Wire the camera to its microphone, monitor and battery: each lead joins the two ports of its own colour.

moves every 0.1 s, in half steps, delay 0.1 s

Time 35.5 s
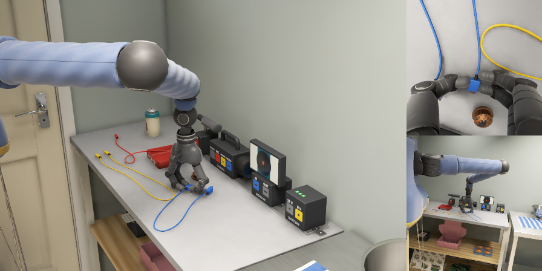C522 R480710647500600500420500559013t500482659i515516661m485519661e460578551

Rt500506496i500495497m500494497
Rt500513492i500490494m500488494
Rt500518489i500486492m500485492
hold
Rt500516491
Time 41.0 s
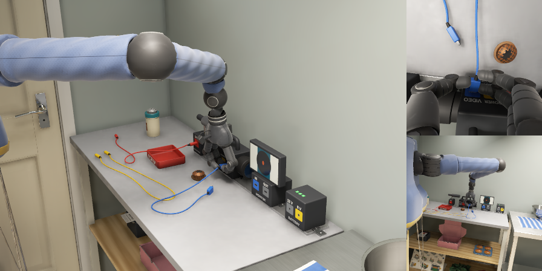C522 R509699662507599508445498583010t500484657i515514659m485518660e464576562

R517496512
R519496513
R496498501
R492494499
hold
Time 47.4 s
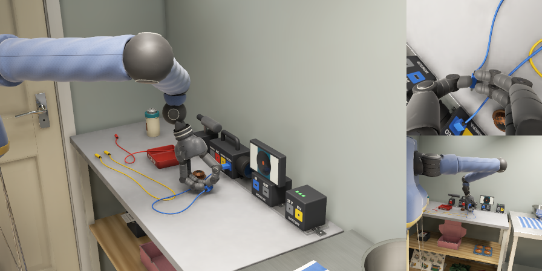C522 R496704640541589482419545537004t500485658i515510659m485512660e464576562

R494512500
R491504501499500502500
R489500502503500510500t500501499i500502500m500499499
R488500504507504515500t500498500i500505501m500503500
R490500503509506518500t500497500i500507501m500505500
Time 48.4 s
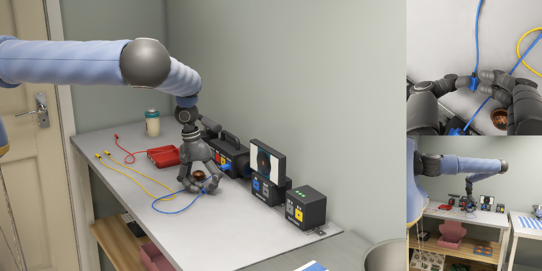C522 R493708640506600496416508553013t500481658i515517660m485517660e459579551

R509504493526508541500e482514462
R508506496522502533500
R503506497512500519500t500500502
R501508498t500498502i500502500m500500501
R497506501499500497500m500501500
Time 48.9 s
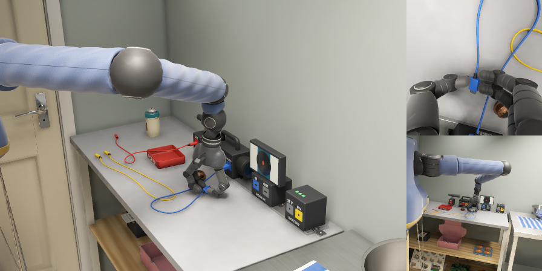C522 R495709640487599508417484554015t500481659i515517660m485519660e457581546

R495502502495500490500m500499500
R495500502491500484500t500498501m500499499
R495502502489500483500
R496502501490500486500
R496500501493500489500
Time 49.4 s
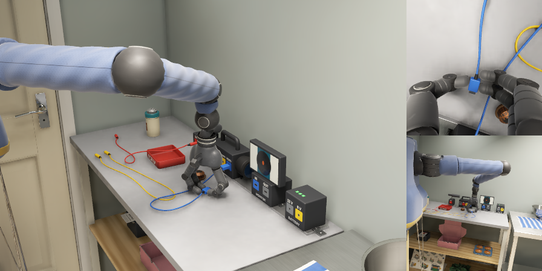C522 R494710640498600502416497555017t500479659i515519660m485519660e458580547

hold
hold
Rt500499500m500499500
hold
Rt500504500i500496500m500496500
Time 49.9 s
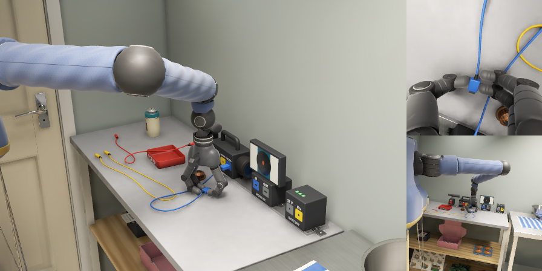C522 R494710640500600500416500555017t500479659i515519660m485519660e458580548

Rt500505500i500495500m500495500
Rt500501500i500495500m500501500
Rt500500499i500499499m500499499
Rt500507496i500494497m500493497
Rt500514492i500490494m500487494
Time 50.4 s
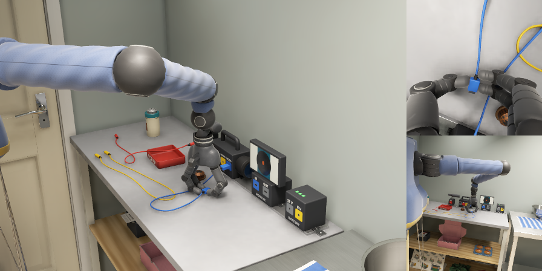C522 R494710640500600500416500555014t500481658i515516660m485518660e458580548

Rt500518489i500486492m500484492
Rt500517491
Rt500516491i500487493
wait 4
R496498499
hold
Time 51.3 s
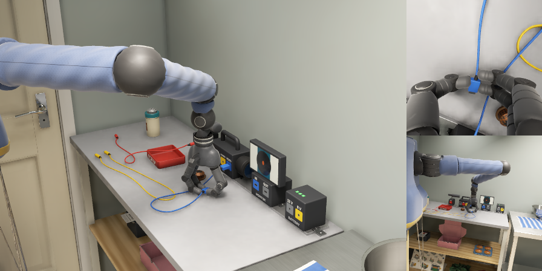C522 R494710640500600500416500555010t500483657i515515659m485517660e458580548

hold
hold
R498478499
R499458497501502498500
R508434488503508484500e477486462
R517422474506516470500
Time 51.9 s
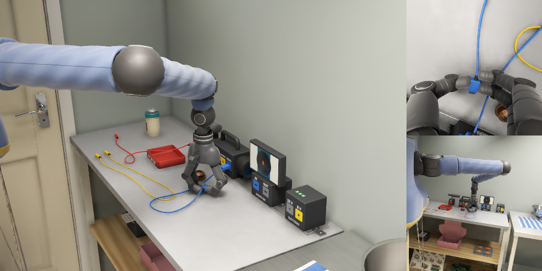C522 R495705639502600501417501556010t500483657i515515659m485517660e455579543

R530418462509524461500
R544430446511532462500
R565458434508536490500
R577488430507534522500e490500486
R577522449507524530500
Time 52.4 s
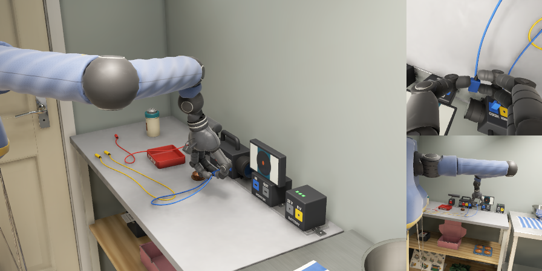C522 R509690624519598505437508577010t500483657i515515659m485517660e445580528

R566544470505516521500
R546546490503508510500
R530530504501504503500
R512510508
R501500504
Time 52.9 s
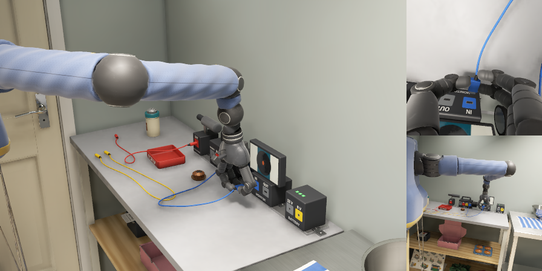C522 R521699621509599507443499582010t500483657i515515659m485517660e450581534

hold
hold
hold
hold
hold
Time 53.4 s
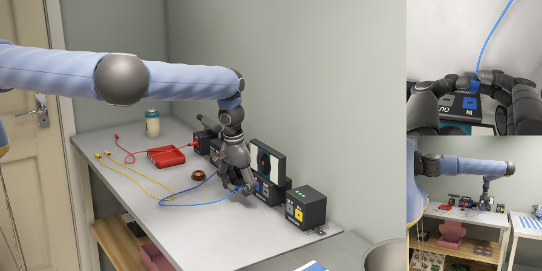C522 R521699621509599507443500582010t500483657i515515659m485517660e450581534

R497496503
hold
R497496501
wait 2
R499496502
R503496503
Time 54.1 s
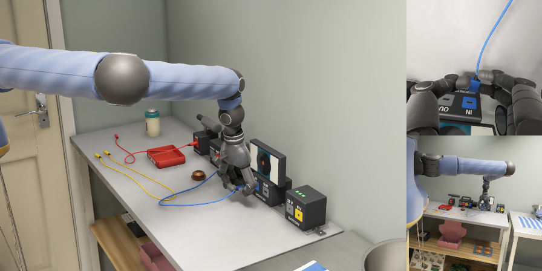C522 R521699621509599507443500582010t500483657i515515659m485517660e450581534

R507496505500498500500
R509496505
R509496505
R509496505
R507496505
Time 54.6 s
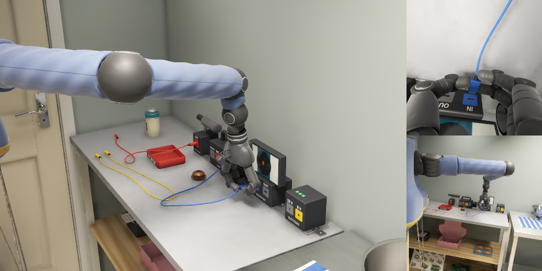C522 R524699623509599507442500582010t500483657i515515659m485517660e451580537

R506496506
R506496506
R508496507
R507496505
R507496505
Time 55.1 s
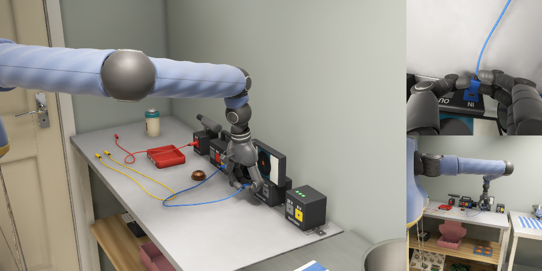C522 R527699624509599507442500582010t500483657i515515659m485517660e453580539

R505496504
R505496504
R505496504e509496516
R506494506e509494516
R508494507
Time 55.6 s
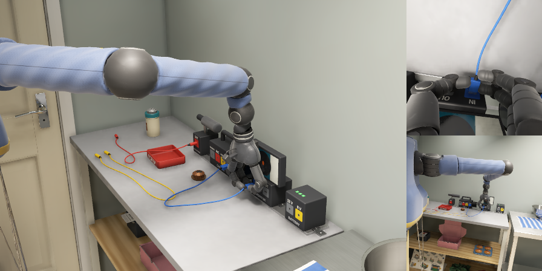C522 R529699625509599506442500582010t500483657i515515659m485517660e454579541

R510494508
R497496501
hold
hold
hold
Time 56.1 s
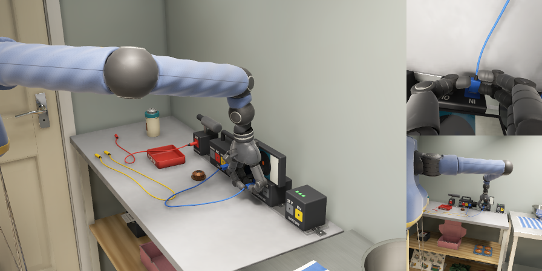C522 R529699625509599507442500582010t500483657i515515659m485517660e454579541

R497494501
hold
hold
R501494503
R504494506
R506494506
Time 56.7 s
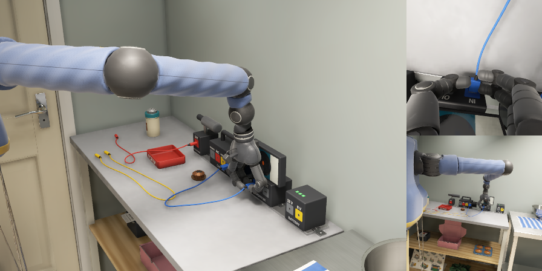C522 R529699625509599507442500582010t500483657i515515659m485517660e454579541

R510494508
R512496508
R513496511
R515494512
R514494509
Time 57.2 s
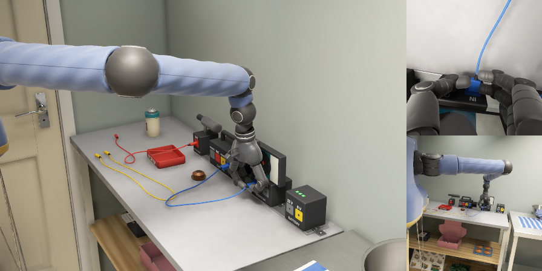C522 R530699626509599507442500582010t500483657i515515659m485517660e455579543

R517494512
R497496501
R496494501500500500500
hold
hold
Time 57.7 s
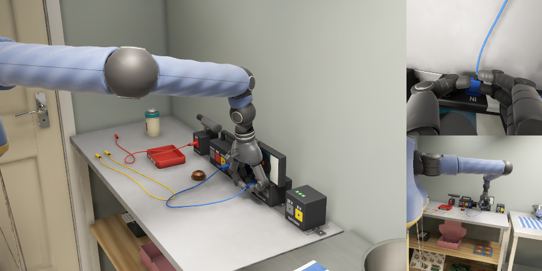C522 R530700626509599507442500581010t500483657i515515659m485517660e455579542

hold
hold
R497494503
hold
R496494501
R494494500
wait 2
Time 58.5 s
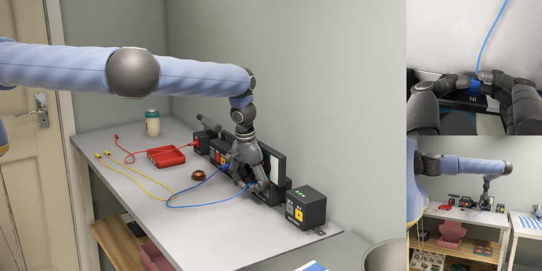C522 R530699626509599507442500581010t500483657i515514659m485518660e455579542

R496496501
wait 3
Rt500514492i500488494m500485493
R496494501t500507496i500495497m500492496
Rt500497500i500505500m500502499
Rt500491502i500509501m500506500
Rt500491502i500510501m500507500
R496496499t500492501i500507501m500506500
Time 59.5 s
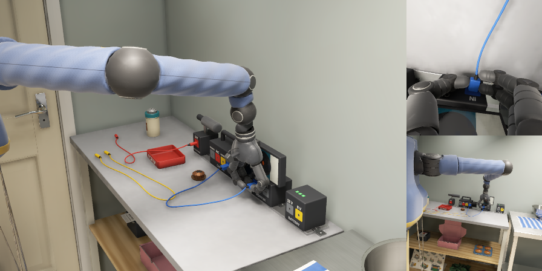C522 R530699626509599507442500581023t500476659i515521660m485522660e455579542

R496496499t500498500i500503500m500502500
hold
hold
hold
R491474497t500502500
R482454496t500506498i500497499m500496499
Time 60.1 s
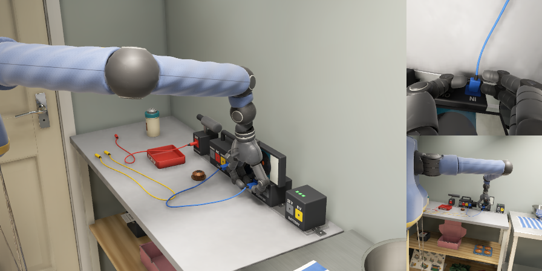C522 R529698625509599507442500581027t500474658i515524660m485524660e454579541

R458444511498496493500t500503500i500497500m500497500
R433450529496490486500t500505498i500496498m500496498
R413468550495482471500t500510496i500492497m500492497
R403486566494478458500t500500499i500499500m500498500e482506473
R398498575494474456500t500503499i500496499m500495499e494502492
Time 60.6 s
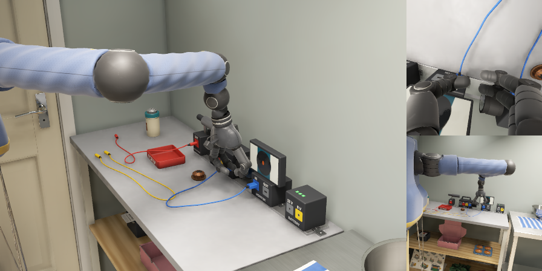C522 R513688634528596505435515574011t500484655i515518658m485517658e449579533

R396498578496470463500t500494503i500503502m500504502e509504512
R398500579494466481500e518496527
R398498579493464495500i500503502e528490546
R400498580489462507500t500498501e534484561
R401496578487460512500e536480568
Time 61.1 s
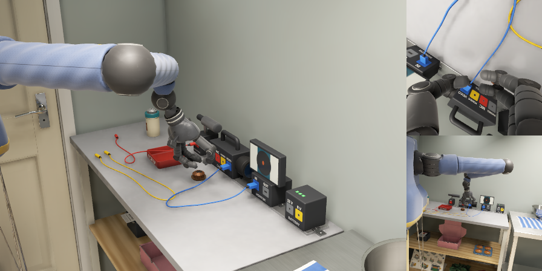C522 R488688655541591511419530550020t500478658i515521660m485521660e456576544

R403496578485458518500e537478576
R405494579483458524500e538470585
R405498579483456526500e537478593
R405496579483456524500e535478601
R403496577486456523500e529478605
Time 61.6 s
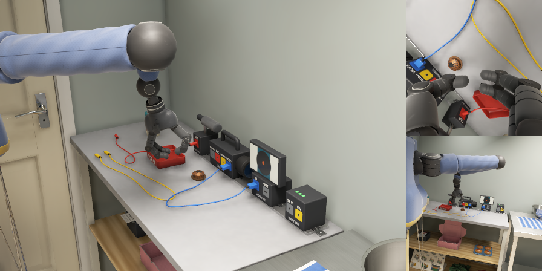C522 R463688675520598509403519512021t500478658i515521660m485521660e466569569

R403496578486456521500e526482613
R402496580488456517500e524486614
R401496582488456515500e520486619
R400496582491458514500e512490623
R400496582492460510500e508494623
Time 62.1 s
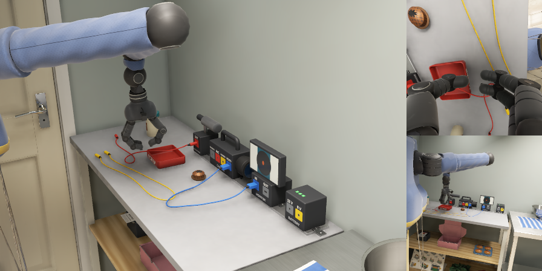C522 R437688696504600503404505472021t500478658i515521660m485521660e472563602

R398498579495462507500e502496623
R398498581496464505500e495498630
R398500581499468504500e490502626
R399508577501470503500e482508625
R414526565502476501500
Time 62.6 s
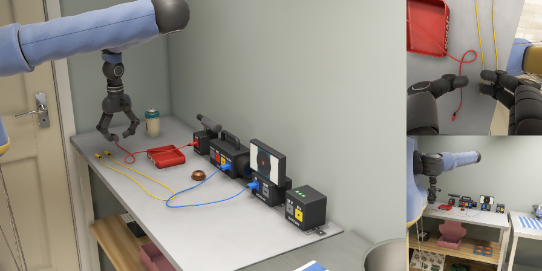C522 R412689717501600500418500443021t500478658i515521660m485521660e470562638

R436542550502482501500
R462546529
R483540511
R496524501
R496508499500500500500
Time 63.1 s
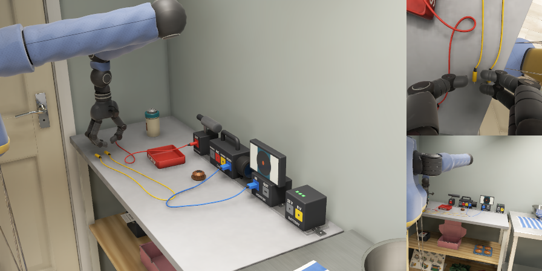C522 R403700724500600500423500437021t500478658i515521660m485521660e468570652

hold
hold
R502512501
R506526500
R504534499
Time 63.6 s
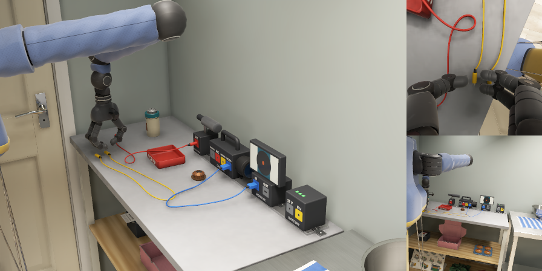C522 R403702724500600500423500437021t500478658i515521660m485521660e468572652

R500530500e502522501
R501520504e502512501
R507512509
R511504512
R511502510
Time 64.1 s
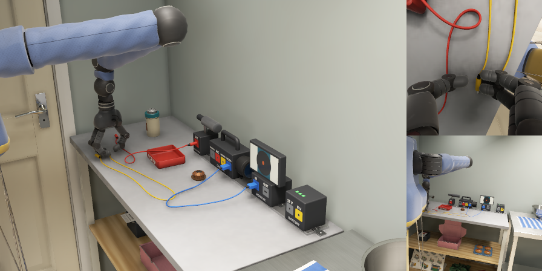C522 R406708725500600500423500437021t500478658i515521660m485521660e469576653

R511500510
R509502510
R504498501
R496494492
R494492492
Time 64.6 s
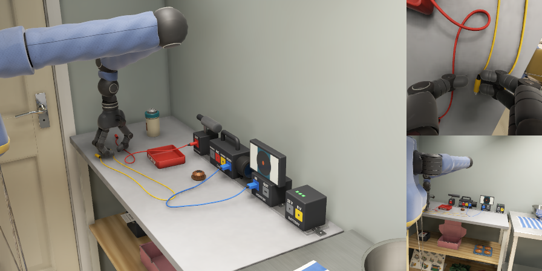C522 R408708726500600500423500437021t500478658i515521660m485521660e469576652

hold
hold
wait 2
R496500494500512500500
R493504489499522502500
R495506490
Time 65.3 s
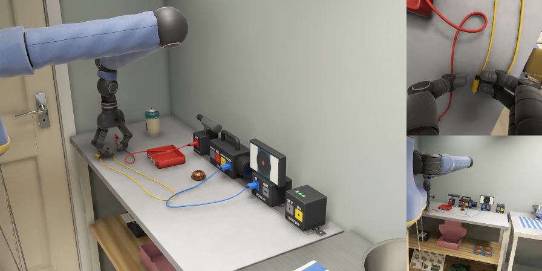C522 R407708725500600500418500443021t500478658i515521660m485521660e469577650

R497506497500506500500
R497504501
R496504501
hold
hold
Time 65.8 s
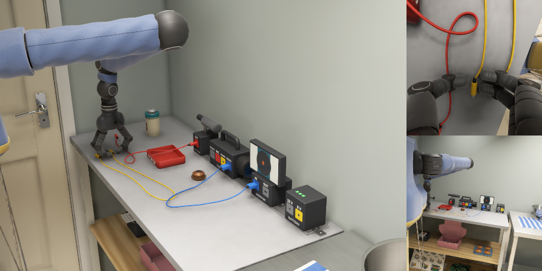C522 R407710724500600500416500445021t500478658i515521660m485521660e469578650

Rt500505500i500496500m500496500
Ri500495500
Rt500505500m500495500
Rt500503500i500495500m500495500
Rt500503500i500495500m500495500
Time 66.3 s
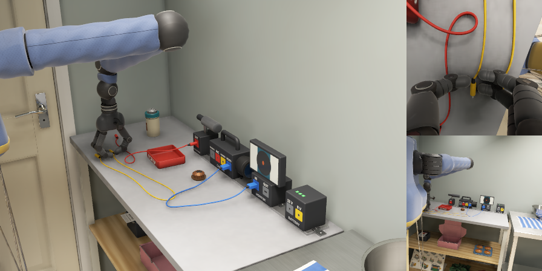C522 R407710724500600500416500445011t500483658i515516660m485517660e469578650

Ri500495500m500495500
Rt500503500i500495500m500495500
Rt500498500i500495500m500501500
Ri500495500m500501500
Ri500494500
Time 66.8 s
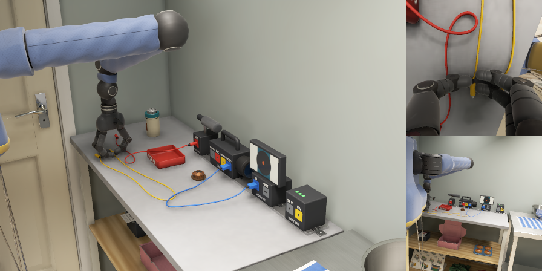C522 R407710724500600500416500445006t500484659i515511661m485513660e469578650

Ri500494500
Ri500494500
Rt500503499i500499499m500498499
Rt500505498i500498498m500497499
hold
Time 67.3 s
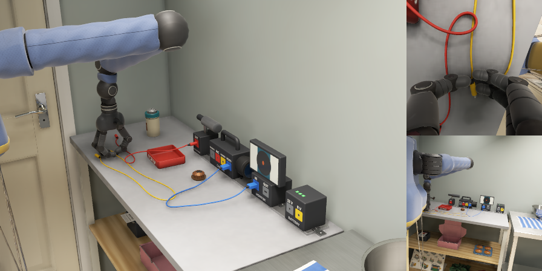C522 R407710724500600500416500445005t500482659i515506661m485513660e469578650

Rm500497499
hold
hold
R498478499
R502458494e502468482
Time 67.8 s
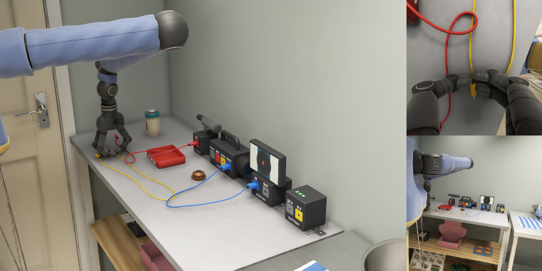C522 R407710724499600500416499445003t500484658i515506660m485513660e469577650

R509434480501506498500e504452463
R518422462501512498500t500503499e510448436
R530422438500516500500e511450407
R542438421500518500500e512460386
R549458407498522499500t500503499m500497499
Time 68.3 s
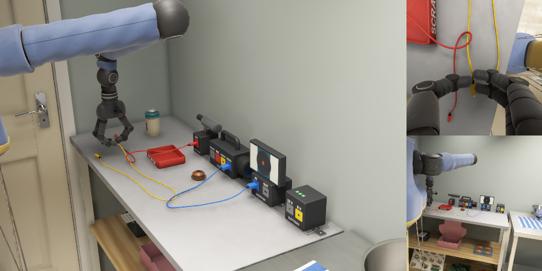C522 R412693714500600501412501453002t500484658i515506660m485512660e471564631

R554474400498526499500
R554490398497528501500
R554496398497528501500t500503499i500497499e497506357
R554498398498528499500e489508361
R556496401498530499500e482514356
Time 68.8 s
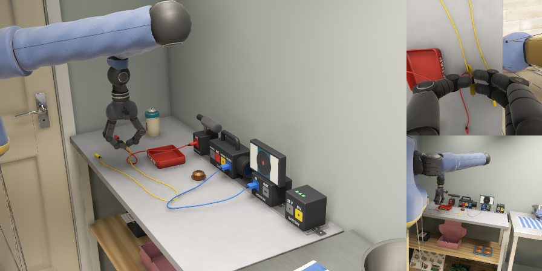C522 R427689688500600501403500475002t500485658i515506660m485511660e471565595

R559498402498532499500e475520358
R565498404498534499500t500504498e468522360
R570496408499534497500e463520369
R573498411499536497500e459522375
R578498417499536497500i500496498m500497499e457524387
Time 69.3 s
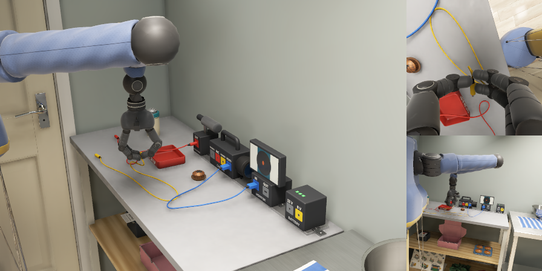C522 R444689662500600501400500504001t500485658i515506660m485512660e463570559

R581498418499536496500i500497498e454526395
R581496420501536490500e451526403
R577498419501536484500i500497498
R577496419503536478500t500504498i500496498m500496498
R576496421505536472500i500497499m500497499
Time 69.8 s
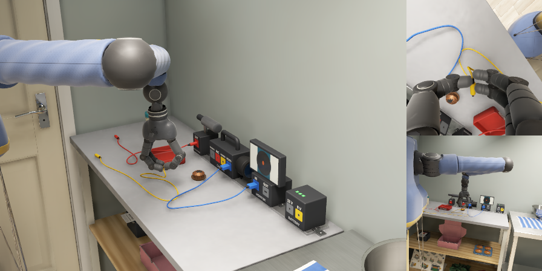C522 R465689640507600502407506537001t500485658i515506660m485511660e449577534

R576496421505536468500
R576498423506534466500
R578498423506534464500i500497498
R578498421507534467500
R579496419507532473500
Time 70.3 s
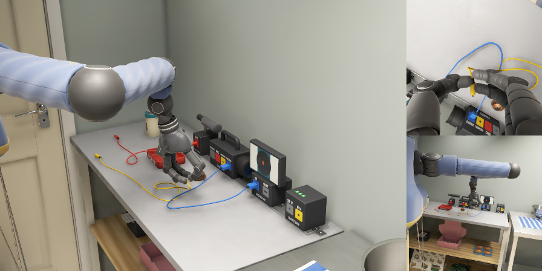C522 R487689619534594501428525564001t500485658i515505661m485511660e434586515

R581496420507530481500
R583496421506530487500
R582496423507530492500
R582494423506528494500
R585494421506526500500
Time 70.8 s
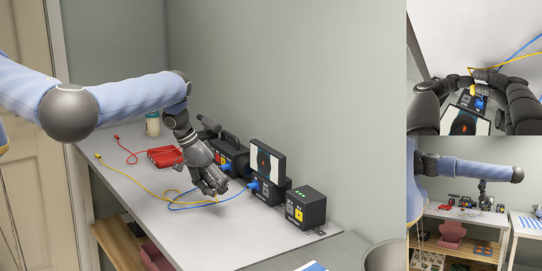C522 R508689598544590496451528583001t500485658i515505660m485511660e424591506

R585494421508524520500
R584494423510522539500
R576494433510518546500
R569496441508516545500
R564506450506514538500
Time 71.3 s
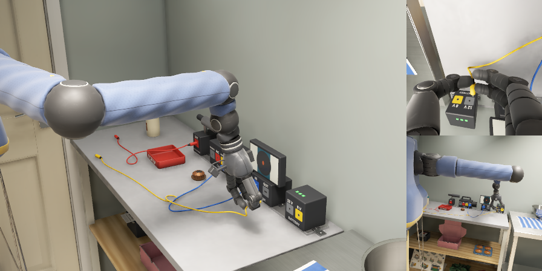C522 R531690576513599498464507593000t500485658i515505660m485511660e434587515

R561522464504512525500
R553532480502508513500e560466578
R539532499e548468563
R527518507
R511508506
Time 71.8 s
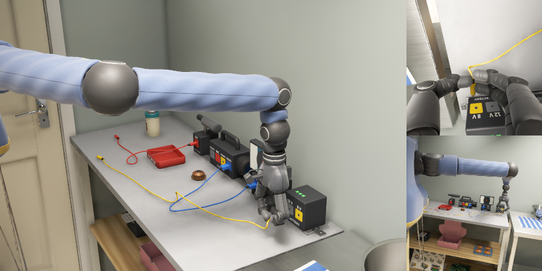C522 R543697572499600501469499595000t500485658i515505660m485511660e447581530

hold
hold
hold
hold
hold
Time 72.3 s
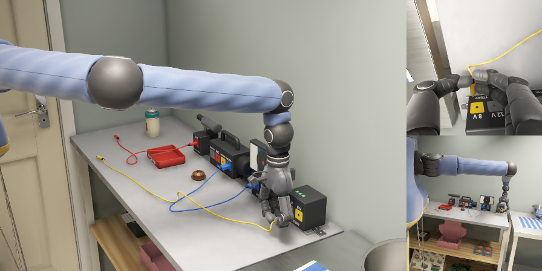C522 R543697572500600500469500595000t500485658i515505660m485511660e447581530

hold
hold
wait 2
R499498502501498498500
R502498505502494494500
R504498506503490492500
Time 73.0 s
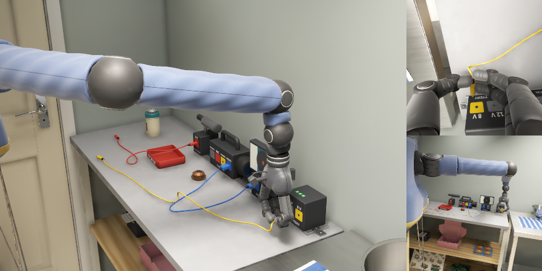C522 R544698572501600500468500595000t500485658i515505660m485511660e446581529

R506498506503490492500
R506498506502492494500
R506500506502492494500
R506500506504494495500
R506498506503496497500
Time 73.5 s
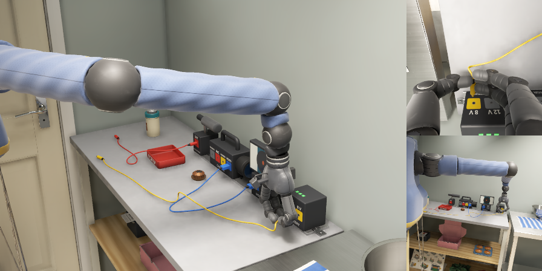C522 R546698574506600502461500592000t500485658i515505660m485511660e445582528

R507496505501496496500
R506496506
R506496506
R508496507
R506496506
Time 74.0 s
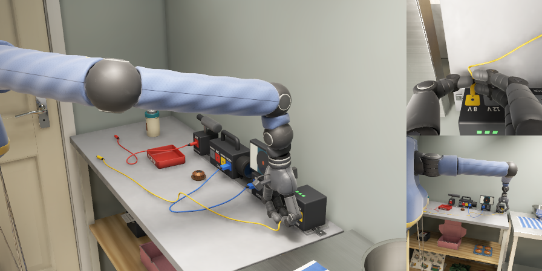C522 R549699575508600504459500591000t500485658i515505660m485511660e447582529

R504494506
R504494506
R504494506
R506496506
R508496507
